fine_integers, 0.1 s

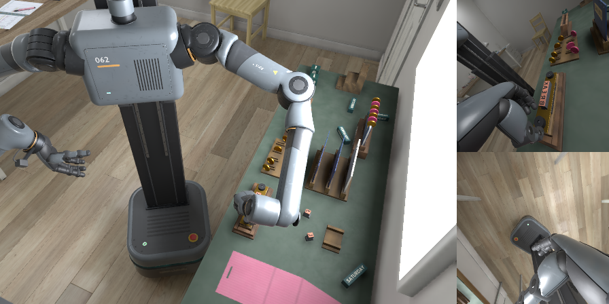R 249 -181 215, -9 91 -39, -20 -40 -89, 96, tips 17 -13 122, 29 106 123, 6 107 125, -18 107 121. L 418 305 77, 0 0 -100, 99 17 0, 35, tips 17 -21 123, 26 -73 125, 6 -73 124, -13 -40 67. Base. Camera 975 137 1009, -66 12 -74, 15 99 2
24935,-18101,21476,-19762,1417,2263,9600,1687,-1273,12193,2906,10598,12349,560,10701,12461,-1797,10680,12108,41823,30530,7668,20285,23978,-61,3522,1706,-2143,12328,2591,-7305,12463,560,-7327,12409,-1308,-4000,6684,0,0,0

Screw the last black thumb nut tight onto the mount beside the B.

24916,-18089,21484,-19765,1413,2261,9600,1682,-1267,12195,2905,10593,12350,560,10697,12462,-1797,10676,12109,41633,30613,7669,14116,28004,-43,3567,1692,-2084,12368,2564,-7330,12474,560,-7332,12405,-1315,-3990,6628,2,0,-1
